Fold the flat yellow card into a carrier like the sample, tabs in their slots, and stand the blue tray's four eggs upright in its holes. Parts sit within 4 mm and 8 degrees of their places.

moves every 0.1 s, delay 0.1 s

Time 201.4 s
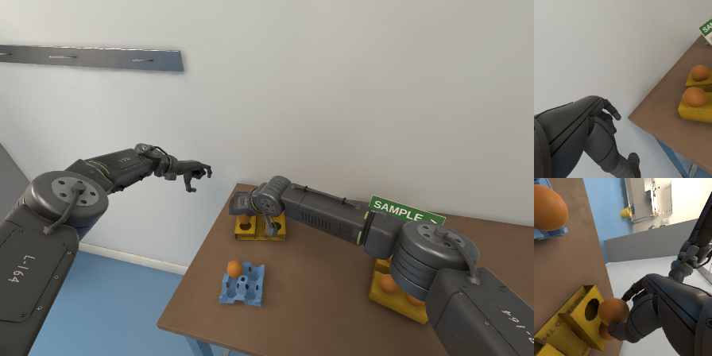C536 R483617373504582557400501507021t512517604i513563605m505538553r492536547l482535543e562572302 L445611402528596509444524420038t512495596i513426597m505463563r492466556l482467550e424555310

R501517499
R501514499
R501509498
R501504498t500509498i501491498
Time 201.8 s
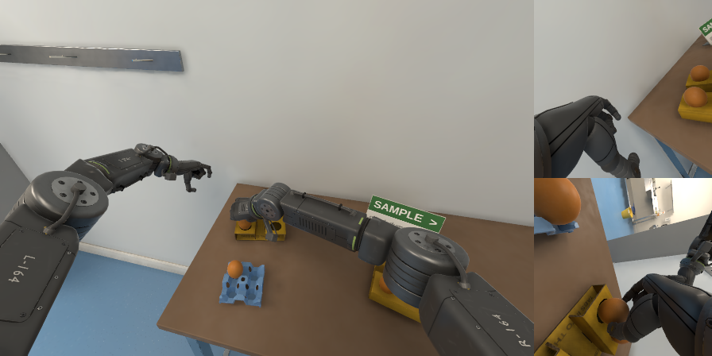C536 R483624373505584555400501507021t514517604i512563605m505538553r492536547l482535543e560575301 L445611402528596509444524420038t512495596i513426597m505463563r492466556l482467550e424555310

Rt500503500i500497500
Rt500499500i500501500
Ri500501500
Rt500498500i500502500
Rt500498500i500502500
Rt500494500i500505500m500500501r500499501l500499501
Rt500492500i501507500m500499505l500500502
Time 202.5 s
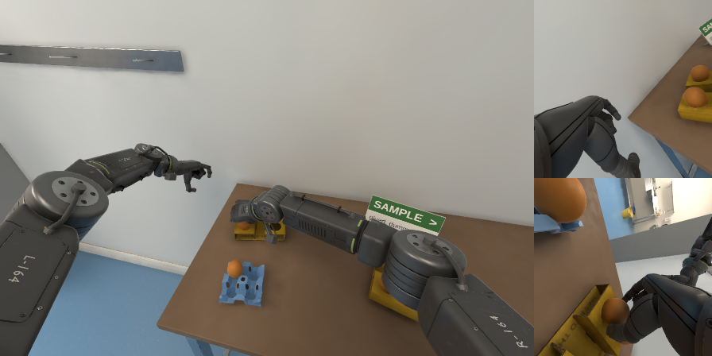C536 R483625373505584555400501507025t513514605i511565605m505538553r492536547l482535543e559575301 L445611402528596509444524420038t512495596i513426597m505463563r492466556l482467550e424555310

Rt500494500m500500505r500499505l500499503
Rm500500505r500499504l501498504
Rm500500505l501498504
Rr500498503
